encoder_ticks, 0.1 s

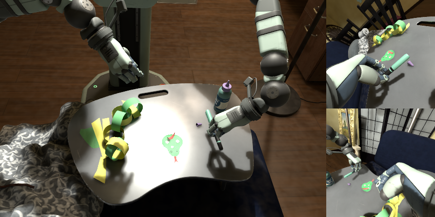R joints 81 29 117 106 64 18 -27, 503 47 439, -15 59 -80, 96 26 1, 0, tips 18 37 67, 15 40 104, 6 36 63, -9 34 56. L joints 101 40 39 60 9 -58 -100, 567 269 274, -12 -14 -98, -32 94 -9, 7, tips 13 -28 105, 20 -46 105, 5 -48 105, -9 -37 47. Torso joints 558. Camera 1044 38 932, -65 9 -75, 6 100 7
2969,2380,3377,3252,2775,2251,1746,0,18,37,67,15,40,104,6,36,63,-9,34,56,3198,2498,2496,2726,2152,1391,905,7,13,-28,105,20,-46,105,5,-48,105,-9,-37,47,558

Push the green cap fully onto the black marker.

2969,2380,3377,3251,2775,2251,1746,0,19,38,68,15,40,105,6,36,63,-8,33,56,3203,2480,2457,2727,2117,1391,833,0,15,-41,101,19,-39,103,5,-43,103,-9,-37,47,558
